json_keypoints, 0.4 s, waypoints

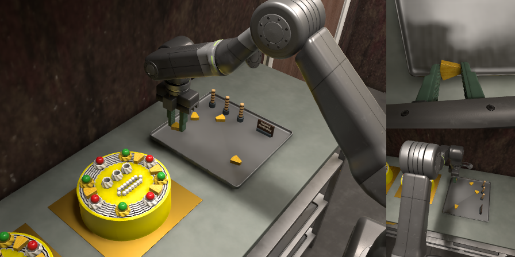R 695 -146 70, 0 0 -100, -100 7 0, 28. Base. Camera 206 617 813, 38 -67 -64, -85 -52 3
{"arm": {"points": [694.8, -146.3, 190.3, 718.5, -147.8, 70.2, 670.6, -144.4, 70.4]}, "base": [0.0, 0.0, 0.000]}

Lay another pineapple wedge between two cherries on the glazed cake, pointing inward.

{"arm": {"points": [724.6, -5.4, 251.3, 747.7, -3.9, 131.2, 700.6, -7.7, 131.4]}}
